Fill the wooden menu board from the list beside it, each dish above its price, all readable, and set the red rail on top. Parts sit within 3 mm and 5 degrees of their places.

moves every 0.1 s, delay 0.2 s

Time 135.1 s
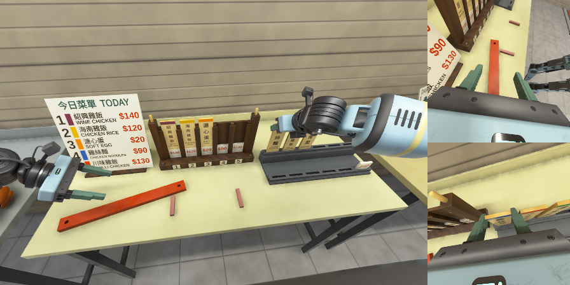C544 R562596367492572569599500512051e628550282 L423611315577561517521500402068e360560233 E493544

R478462475
R464466481
R455473491
R450474497500500501500
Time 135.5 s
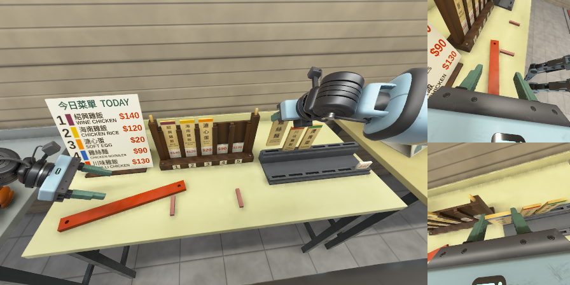C544 R555580359492572569599500512051e628543282 L423611315577561517521500402068e360560233 E494544

R450474498e463482527
R451474497e460480525
R451474497e457481523
R452476501e456483520
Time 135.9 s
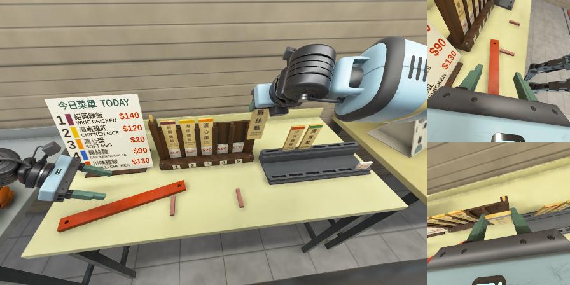C544 R534568357492572569599500512051e614537293 L423611315577561517521500402068e361560233 E493544

R455478508
R467485521
R479493530
R490503529
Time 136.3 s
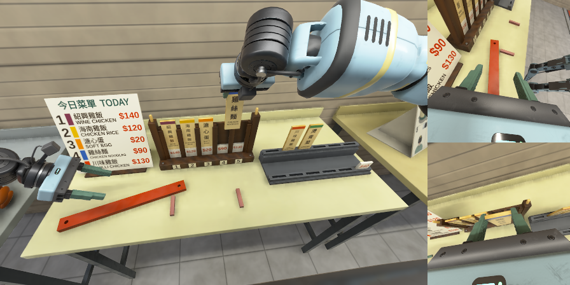C544 R514558358492572569599500512051e596529302 L424611315577561517521500402068e361560233 E493544

R497510523
R500511513
R500508505
R500505501
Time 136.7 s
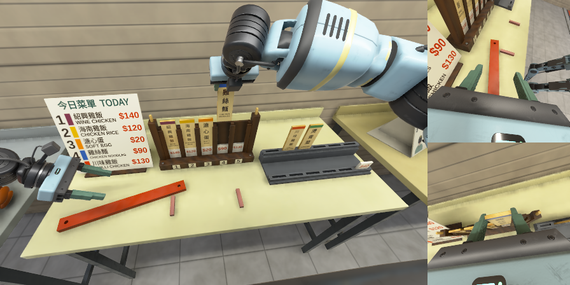C544 R510560369492572569599500512051e588531305 L423611315577561517521500402068e360560233 E493544

hold
hold
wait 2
R500503500
R500506501
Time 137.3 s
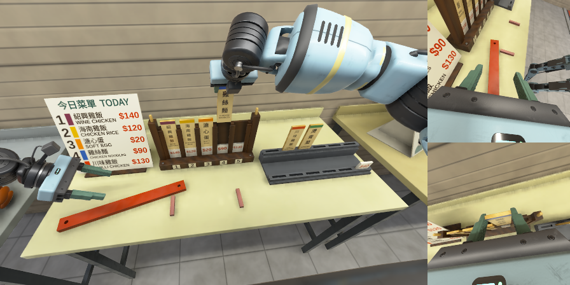C544 R510561370492572569599501512051e587532305 L423611315577561517521500402068e360560233 E493544

R500508501
R500507501
R500507501
R500508501
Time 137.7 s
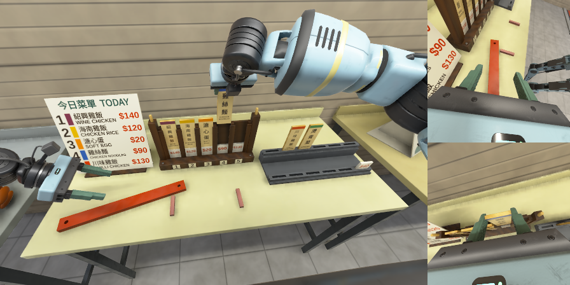C544 R510564370492572569599500512051e587533305 L423611315577561517521500402068e360560233 E493544

R500513500
R500519500e500505501
R500527500500500499500
R500533500
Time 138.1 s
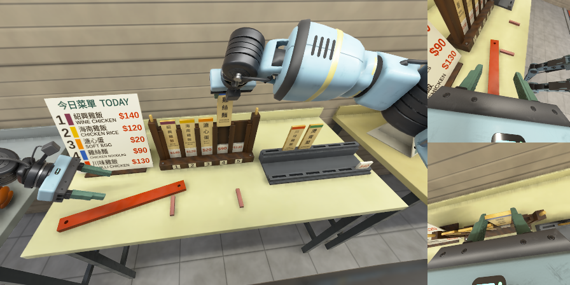C544 R510568370492572569599500512051e588535306 L423611315577561517521500402068e360560233 E493544

R500537500
R500535500
R500528500
R500520500
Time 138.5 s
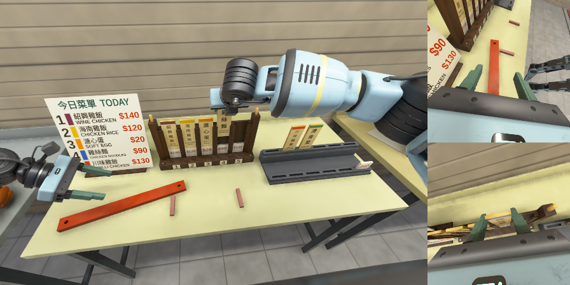C544 R510581371492572569599500512051e588541306 L424611315577561517521500402068e361560233 E493544

R500513500
R500509500500500500510
R500504500500500500506
hold
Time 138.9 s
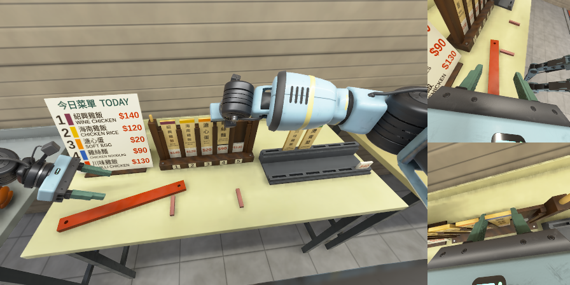C544 R510590371492572569599500512051e588546307 L423611315577561517521500402068e360560233 E493544

hold
hold
hold
hold
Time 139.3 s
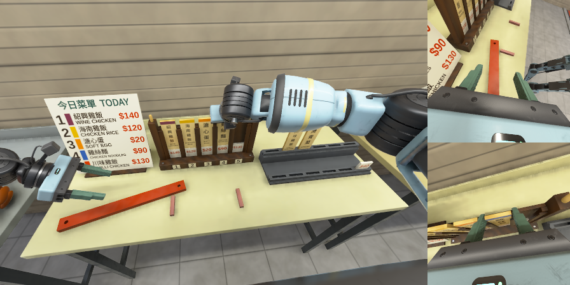C544 R510591371492572569599500512057e588547307 L423611315577561517521500402068e360560233 E493544

R501497495
R502493489
R503486480e508489497
R506482473e512486495
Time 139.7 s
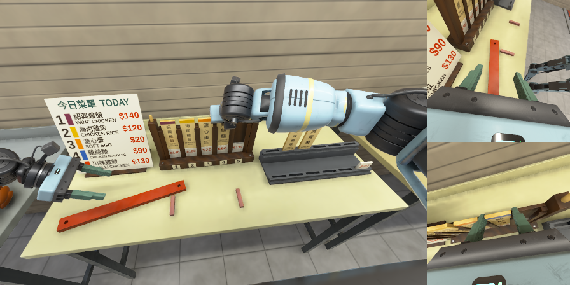C544 R510591370492572569599500512057e588546307 L423611314577561517521500402068e360560233 E493544

R519482474e523488491
R533489480e535493486
R545497492
R549503502
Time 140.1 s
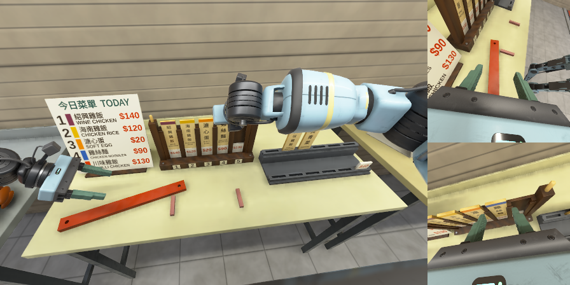C544 R514585360492572569599500512057e595542305 L423611315577561517521500402068e361560233 E493544

R551506507
R551507507500500500503
R551506507e535502473
R550506506
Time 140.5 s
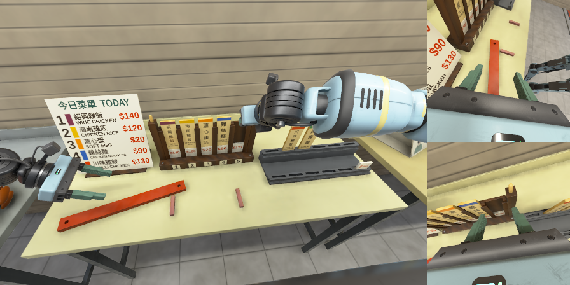C544 R534585360492572569599500512057e612543296 L423611315577561517521500402068e360560233 E493544

R550505507
R551507507
R549506507
R546505506
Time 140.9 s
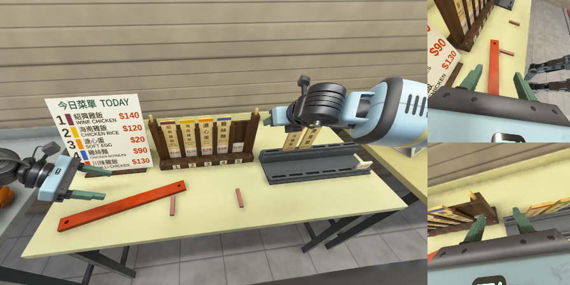C544 R556587363492572569599500512060e626545284 L423611315577561517521500402068e361560233 E493544

R536504505e514500481
R526503503e509498486
R516502502
R509500502
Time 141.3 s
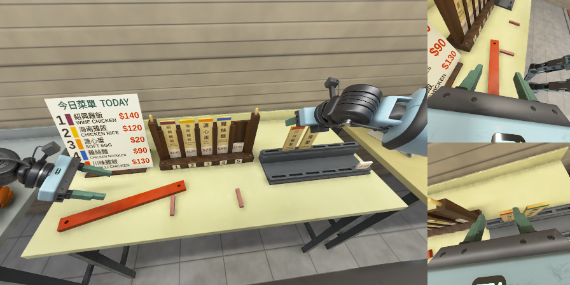C544 R575590365492572569599500512060e635547273 L423611315577561517521500402068e360560233 E493544

hold
R502500500
hold
R500500500
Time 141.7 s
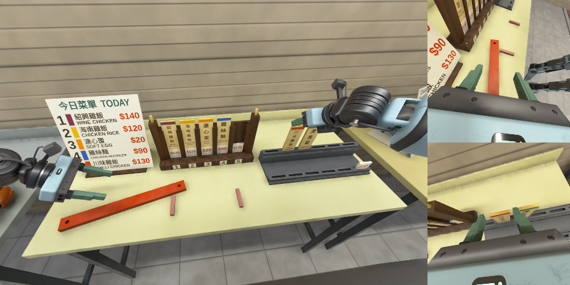C544 R579591366492572569599500512060e636547271 L423612315577561517521500402068e361560233 E493544

hold
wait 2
R499505503
R499512506
R499519508
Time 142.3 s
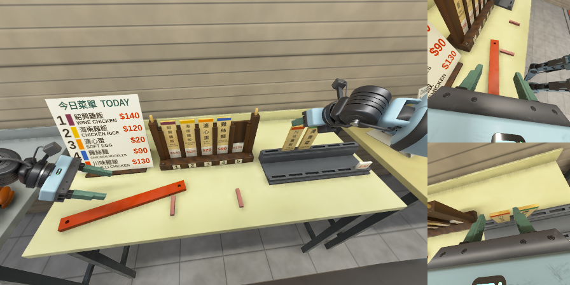C544 R580591366492572569599500512060e636547271 L423612315577561517521500402068e361560233 E493544

R499521508
R499517505
R499510503
R500504501
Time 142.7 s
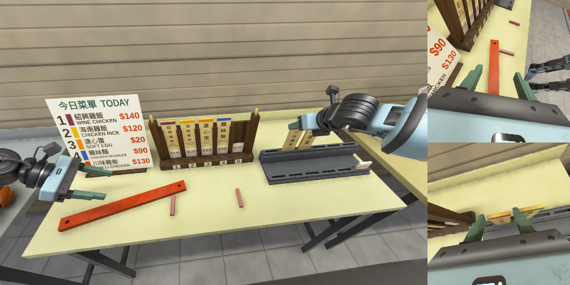C544 R579598369492572569599500512060e635549273 L423612315577561517521500402068e361560233 E493544

hold
hold
R500500500500499500480
hold
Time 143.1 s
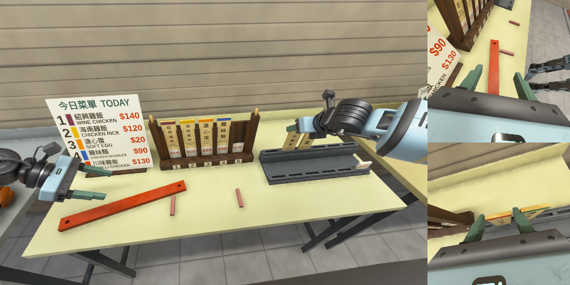C544 R579601370492572569599500512060e634550274 L423612315577561517521500402068e361560233 E493544

hold
hold
hold
hold
